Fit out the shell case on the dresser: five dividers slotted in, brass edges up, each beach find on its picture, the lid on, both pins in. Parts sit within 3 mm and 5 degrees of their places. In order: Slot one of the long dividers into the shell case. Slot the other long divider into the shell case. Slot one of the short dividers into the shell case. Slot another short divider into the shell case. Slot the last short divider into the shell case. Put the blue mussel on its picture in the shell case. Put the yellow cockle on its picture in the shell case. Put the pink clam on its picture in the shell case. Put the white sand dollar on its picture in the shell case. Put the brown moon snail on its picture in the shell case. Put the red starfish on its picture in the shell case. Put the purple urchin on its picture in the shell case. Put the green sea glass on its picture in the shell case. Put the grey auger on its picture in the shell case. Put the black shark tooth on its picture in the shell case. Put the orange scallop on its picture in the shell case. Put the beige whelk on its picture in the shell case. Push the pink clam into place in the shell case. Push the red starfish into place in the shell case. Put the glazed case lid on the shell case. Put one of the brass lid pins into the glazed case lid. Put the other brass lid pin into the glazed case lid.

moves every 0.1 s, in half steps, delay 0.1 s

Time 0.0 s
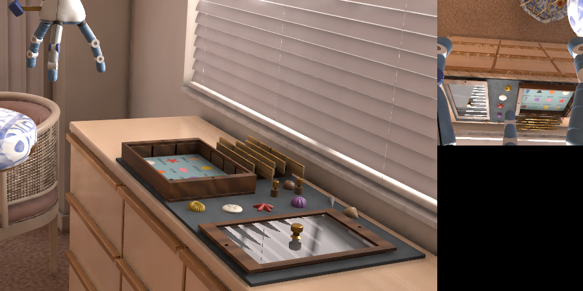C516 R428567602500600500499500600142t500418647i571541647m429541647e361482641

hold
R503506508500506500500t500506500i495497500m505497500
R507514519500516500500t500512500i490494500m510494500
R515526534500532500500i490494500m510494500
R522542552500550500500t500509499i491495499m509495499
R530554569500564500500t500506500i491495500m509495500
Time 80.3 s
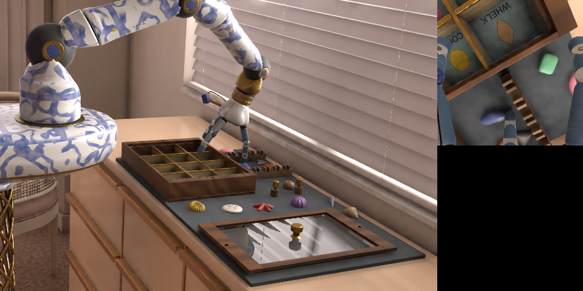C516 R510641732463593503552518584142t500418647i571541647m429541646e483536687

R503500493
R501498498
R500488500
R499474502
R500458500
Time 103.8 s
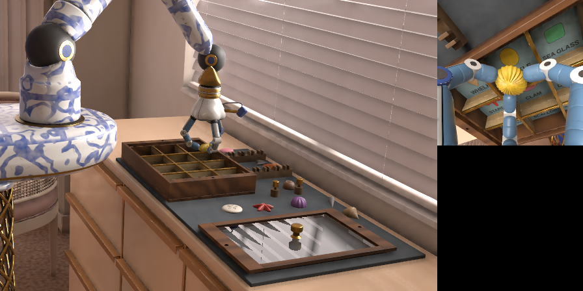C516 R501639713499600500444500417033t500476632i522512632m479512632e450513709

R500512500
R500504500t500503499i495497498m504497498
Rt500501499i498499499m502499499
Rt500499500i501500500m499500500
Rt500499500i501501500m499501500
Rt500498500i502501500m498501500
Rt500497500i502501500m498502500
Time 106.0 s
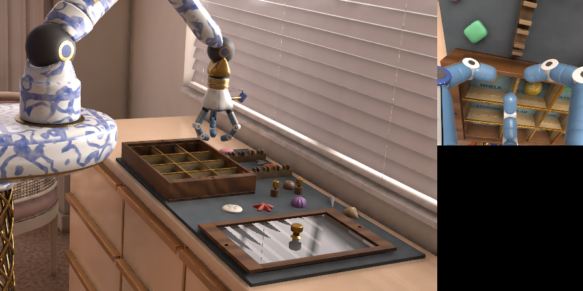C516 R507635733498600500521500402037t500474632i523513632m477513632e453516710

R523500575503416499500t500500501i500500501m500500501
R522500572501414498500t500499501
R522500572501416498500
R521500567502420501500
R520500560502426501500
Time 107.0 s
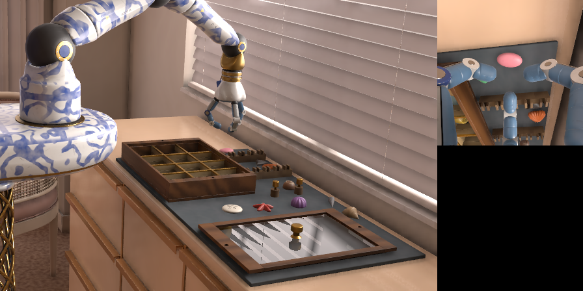C516 R516635762499600501599501483036t500473633i522513633m477513633e463534715

R500498500500500500500
hold
hold
R499516497500504500500
R500532496500508500500
R500548496500512500500
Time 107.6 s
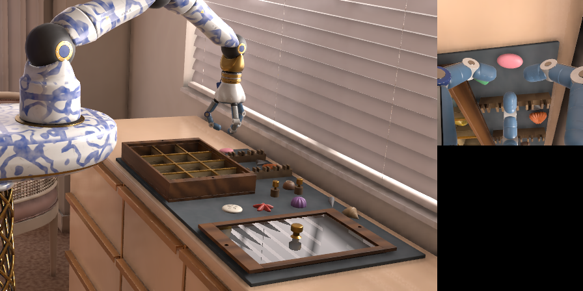C516 R516637762499600501598501481036t500473633i522513633m477513633e463534715

R500558496498512499500
R500554496498508499500
R499544497
R498534499
R500524500
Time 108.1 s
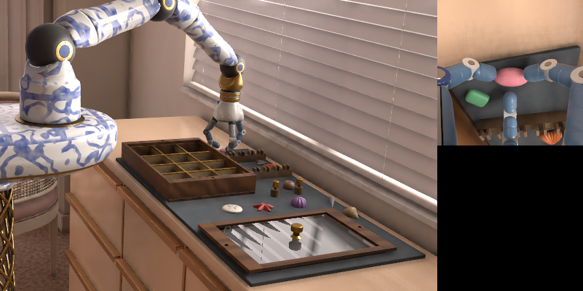C516 R516651761499600500597501474036t500473633i522513633m477513633e465543717

R500514500
hold
Ri501501501
Rm499501501
hold
R500502500t500500501
R500498500t500503501i499499501m502500501
Rt500505501i497498501m504498501
Rt500505500i496498500
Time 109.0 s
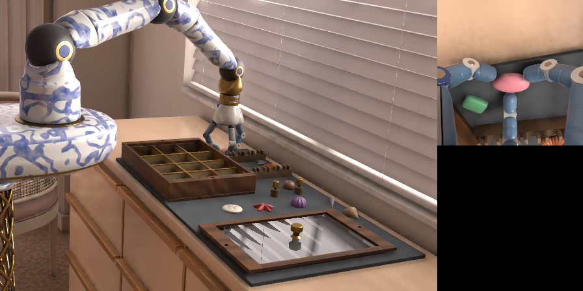C516 R516652761499600500597501474036t500474633i522513632m477513632e465544718

Rt500504500i496498500m504497500
Rt500503500i496498500m505497500
Rt500500499i498499499m502498499
Rt500502498i495497497m505497497
R500500500t500504496i493496495m507496495
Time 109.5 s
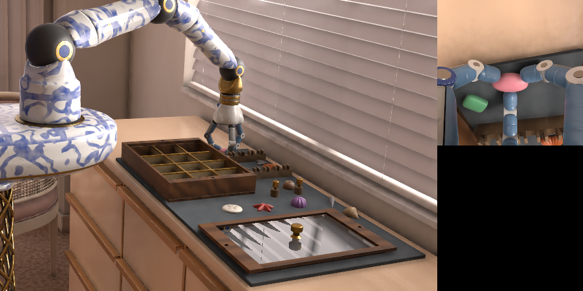C516 R516652761499600500597501474028t500478633i519511633m481511633e465544718

hold
hold
R500496500t500503498
R500484500
R500468500i494498497
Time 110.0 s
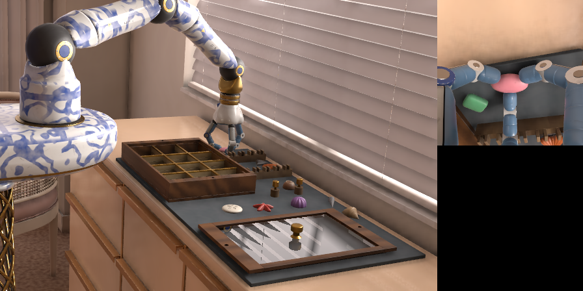C516 R516652761499600500597501474026t500478632i519510632m481510632e465544718

R501446498
R500430496500502500500
R489432477500516500500
R475446453500532500500
R460470424499554502500
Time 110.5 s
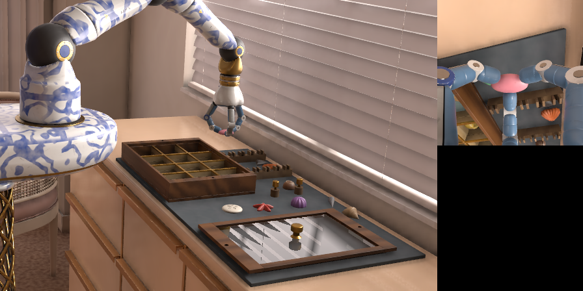C516 R515637758499600500594501466026t500478632i519510632m481510632e462533715

R447490400499572502500
R442498389499578502500
R439500385499580502500
R438502383497582501500
R440502388497580501500
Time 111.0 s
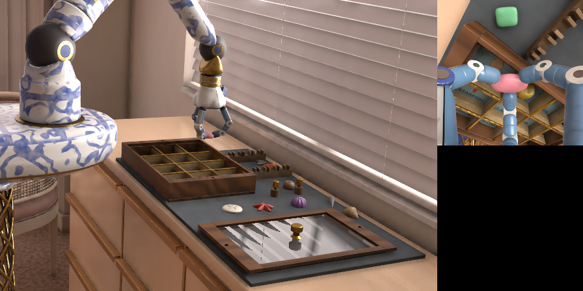C516 R500634730499600501552502414026t500478632i519510632m481510632e452513707

R444502397497574501500
R451502406497566501500
R465506433497548501500
R480510462497528501500
R491510482499512502500
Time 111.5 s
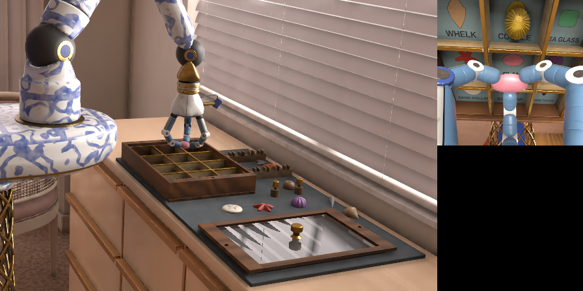C516 R487635706500600501496501400026t500478632i519510632m481510632e447503699

R496504494499504502500
hold
hold
R502514501500498500500
R502528501500496500500
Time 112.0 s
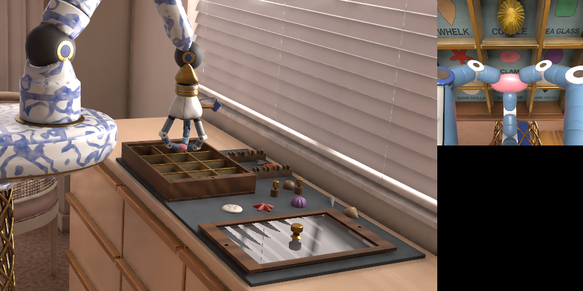C516 R487636705499600500493500400026t500478632i519510632m481510632e447503699

R500530500
R498524499
R500514500
Rt500502499i495499498m505497497
Rt500501500i498500499m502499499
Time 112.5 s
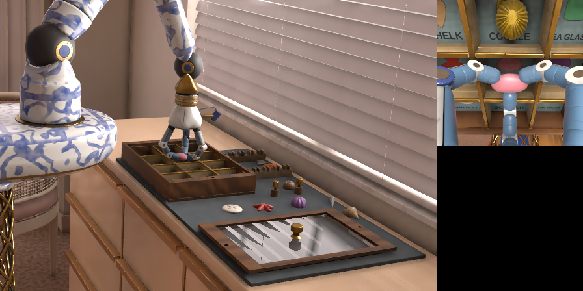C516 R487643705499600500494500400026t500478632i519510632m481510632e452507700

Rt500499500i501500500m499500500
Rt500499500i501501500m499501500
Rt500498500i502501500m499501500
Rt500497500i502501500m498501500
Rt500497500i503502500m497502500
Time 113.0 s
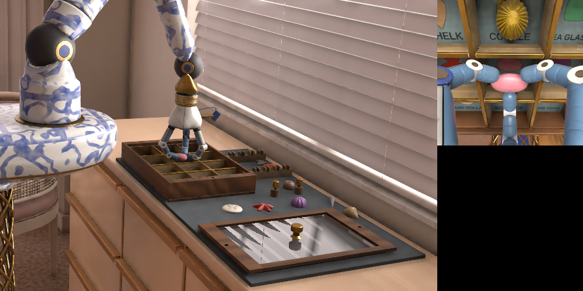C516 R487643705499600500495500400030t500477632i520511632m480511633e452507700

hold
hold
Rt500499501
Ri501501501
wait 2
R500476500
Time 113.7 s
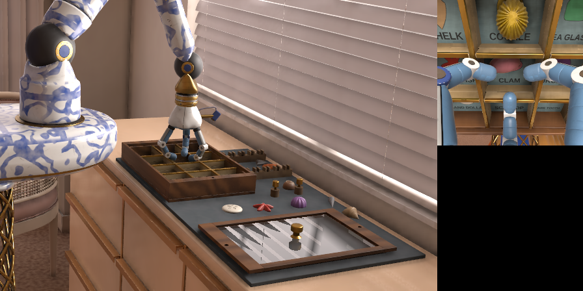C516 R487643705499600500495500400037t500473633i523513633m477513633e452507700

R503454493500496500500t500498500i502502500m498502500
R519460458500476500500t500494501i505503501m495503501
R538480423500452500500i505503501m495503501
R554494399499436502500
R559498388499430502500
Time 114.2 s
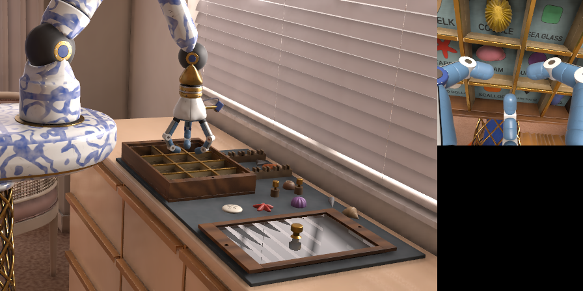C516 R491635697499600501513501401046t500469634i527515633m473515633e452502692

R559502384500428500500
R557502383500428500500
R559500384500428500500
R558500386500428500500
R555502391500430500500
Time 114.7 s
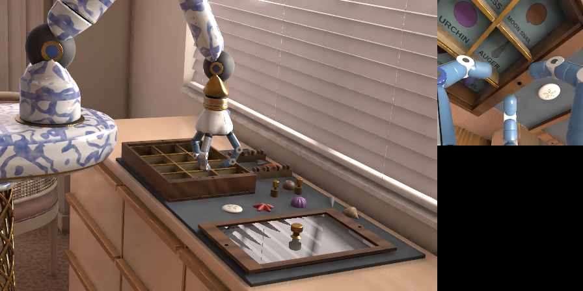C516 R507635666499600501573501431049t500467634i528516634m472516634e465504669

R549502404501438498500
R537500427501454498500
R522500453498472499500
R512500479498486499500
hold
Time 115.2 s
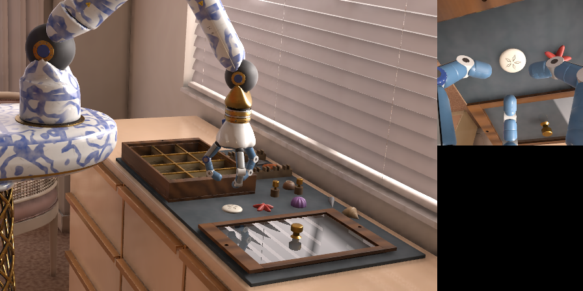C516 R519636643499600501597501474049t500467634i528516634m472516634e471509652

hold
hold
R500524500
R501550498
R503564499501500498500
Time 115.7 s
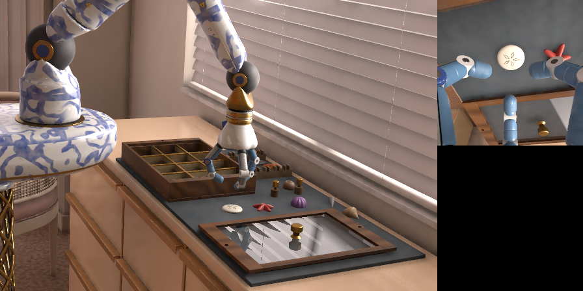C516 R520638642499600500597501476049t500467634i528516634m472516634e472511651

R500564500
R499552502
R499536502
R500516500
hold
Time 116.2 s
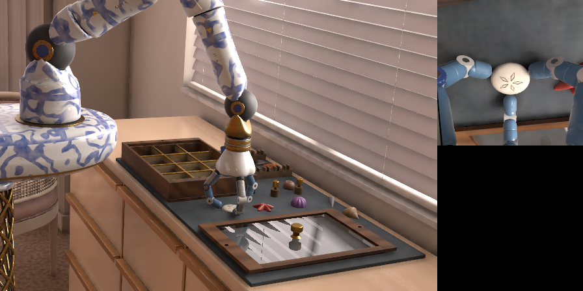C516 R520652642499600501597501476049t500467634i528516633m472516633e479520650

hold
R500502500
R500500500t500503500i497499500m502499500
R500498500t500505500i496498500m504498500
Rt500505499
Rt500502499i495497499m505497499
Rt500503499i499499499m501499499
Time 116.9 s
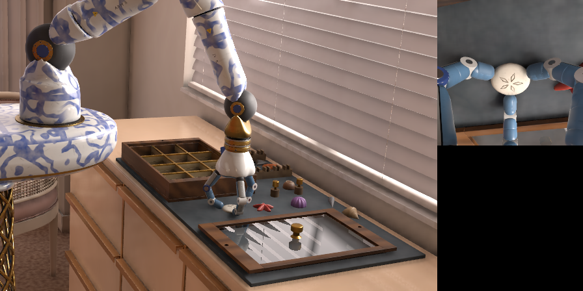C516 R520652642500600501597501476042t500471633i526515633m474515633e479520650

Rt500505499i496498498m504498498
Rt500506498i495497497m505497497
Rt500506498i494497497m506496497
R500498500m507496496
R500486500t500507497i493495496m507495496
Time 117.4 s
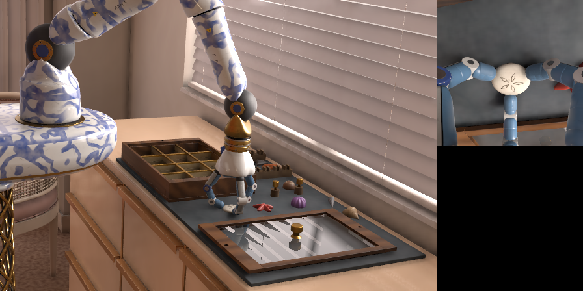C516 R520652642500600501597501476041t500473633i525515633m475515633e479520650

R500470500i492495496m508495496
R498446499
R496430503
R484434521500502500500
R465448546499504502500
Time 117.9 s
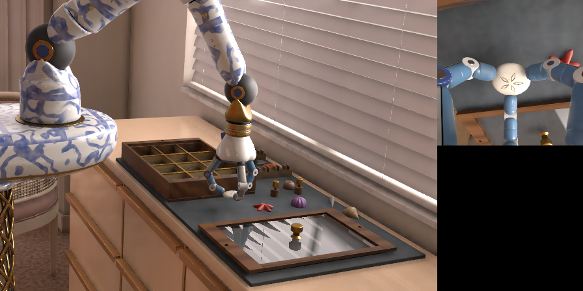C516 R520641642500600501597500476040t500473633i525515633m475515633e474512651

R446468572499508502500
R431490591500510500500
R423500599502510501500
R422500600502510501500
R422500600501510503500
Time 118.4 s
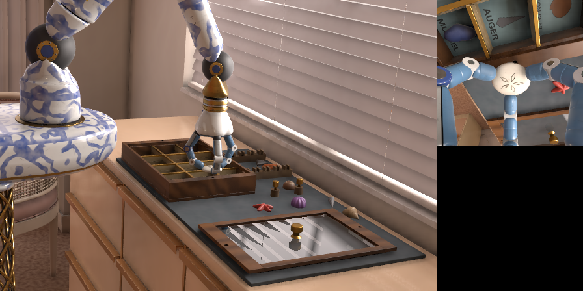C516 R504634662500600501595500469040t500473633i525514633m475515633e463501663

R422500600501510503500
R424498601500510500500
R422500600500510500500
R422500600502510501500
R422500600502510501500
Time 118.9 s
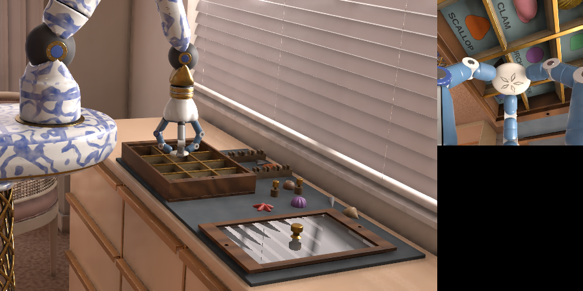C516 R483634690500600500592500460040t500473633i525514633m475515633e451497681

R426500598502510501500
R432500589501508503500
R449504567501506503500
R468510540502504501500
R485508517
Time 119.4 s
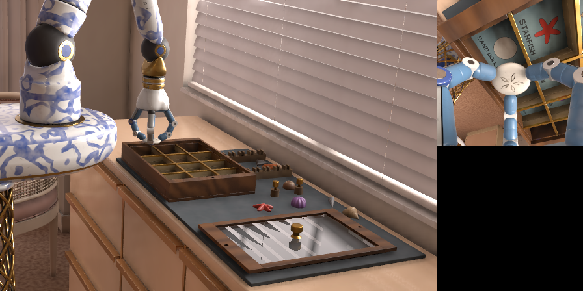C516 R464635714500600500588500453040t500473633i525514633m475515633e438497696

hold
hold
hold
R497512501
R494526499499500502500
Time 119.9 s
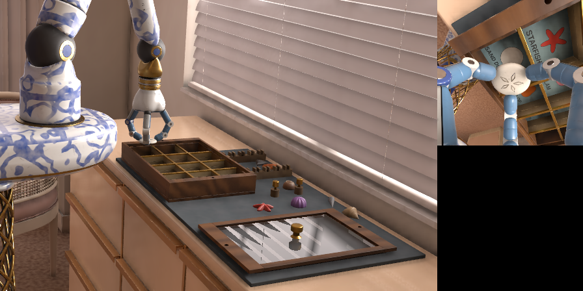C516 R462636716500600501588501452040t500473633i525514633m475515633e438498697

R496530498
R498524499
R498514499
Rt500505497i494497497m506496497
Rt500502499i498499499m502499499
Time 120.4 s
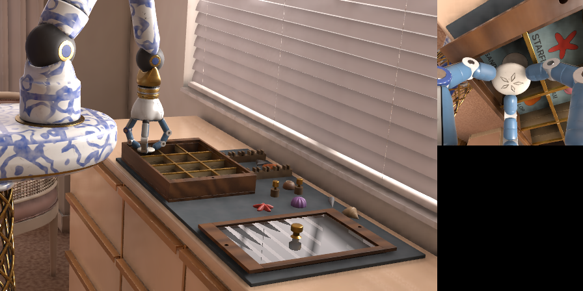C516 R461642716499600500588501452040t500473633i525514633m475515633e442502701

Rt500499500i501500500m499500500
Rt500498500i501501500m499501500
Rt500497500i502501500m498501500
Rt500495501i503502501m497502501
hold
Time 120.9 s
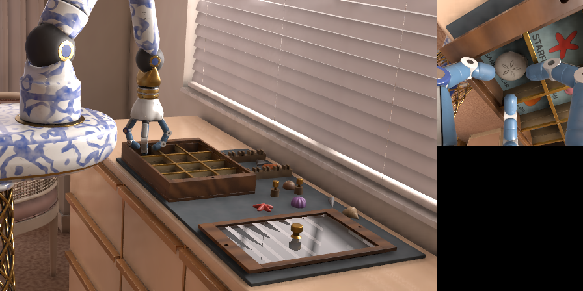C516 R461642716499600500588501452043t500471633i525515633m474515633e442502701

Rt500496501
R500500500t500496500
hold
Rt500497500
hold
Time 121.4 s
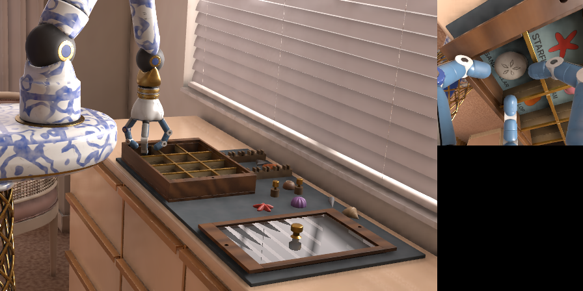C516 R461642716499600501588502452050t500466633i528516634m472517634e442502700

Rt500500501
hold
Rt500502500
R500496500
R502478501
R510460498t500503499i498499499m502498499
R547466484498504499500t500505499i496498499m504497499
R590484473498506499500
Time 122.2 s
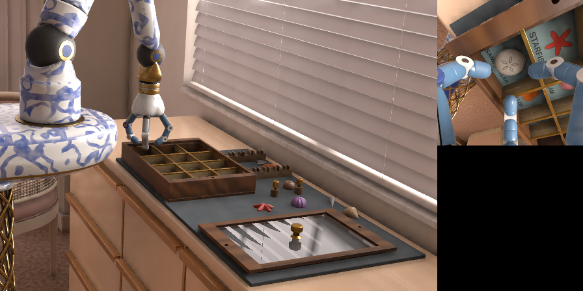C516 R461637716499600501588501452049t500467634i528516634m472517633e439499698

R613496467500508500500i497498499
R619498463500510500500i498499500m502499500
R622500462498510499500t500501500i499499500
R621502464498508499500t500502500
R621502464501508498500
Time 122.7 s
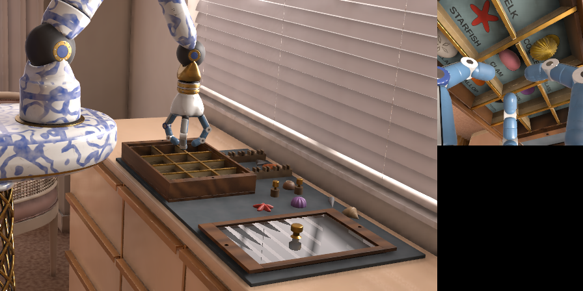C516 R491635707498600500584501445039t500472633i524514633m476514633e452503693

R621500464501510498500t500501500
R621500464501510498500
R621502464499508497500
R621502464499508497500
R620500466501510498500
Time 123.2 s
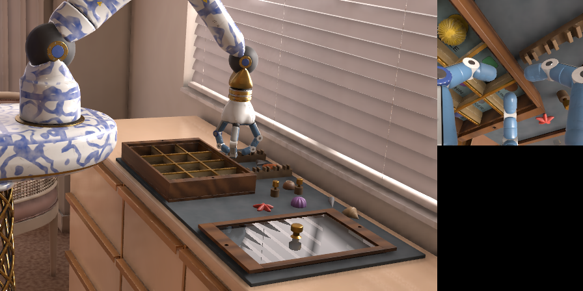C516 R524636697498600500579501438038t500473633i523514633m477513633e469515688

R617500466501510498500
R609502469501508498500
R584502477502506496500
R555502486500504496500
R527500495
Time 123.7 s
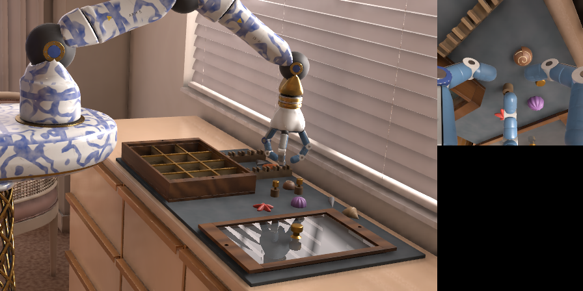C516 R554636689498600500574502432038t500473633i523514633m477514633e484534682

R507500499
hold
hold
R501514503500496500500
R501530503502492501500
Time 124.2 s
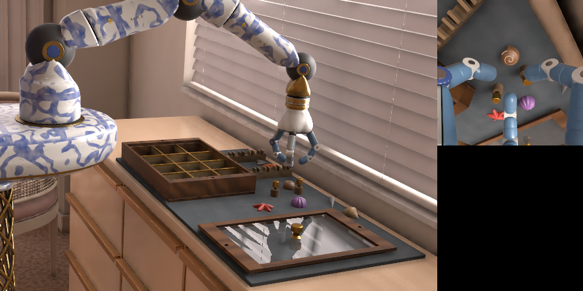C516 R557636688499600500573500432038t500473633i523514633m477514633e485537682

R500548500502490501500
R500556500500490500500
R499552502
R499542502501498498500
R500530500
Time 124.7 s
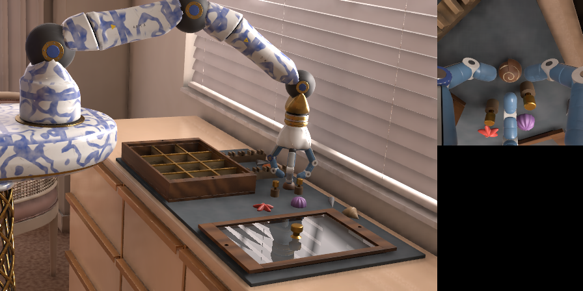C516 R557648688498600500578501437038t500473633i523514633m477514633e488545681

R498522499
R500512500
hold
hold
R500500500
R500496500t500502500i498499500m502499500
